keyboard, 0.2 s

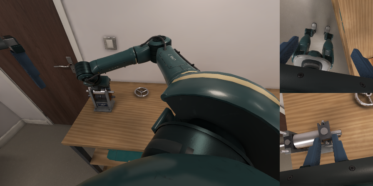R -200 378 478, 5 82 57, 100 -1 -8, 24. L -242 127 130, 0 100 0, 58 0 81, 110. Base. Head -54 41. Camera 572, 0 66 75, 100 0 0

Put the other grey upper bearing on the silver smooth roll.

R> f2 x15
